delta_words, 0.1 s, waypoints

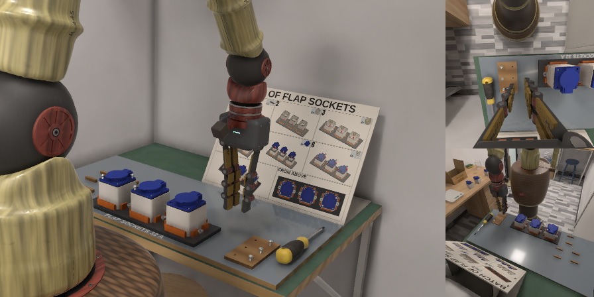R 54 439 999, -1 100 0, -83 -1 56, 22. Camera 559, 1 31 95, 100 -5 0

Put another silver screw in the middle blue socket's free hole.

R right 32 down 13 near 17 tipaway 0 close 1
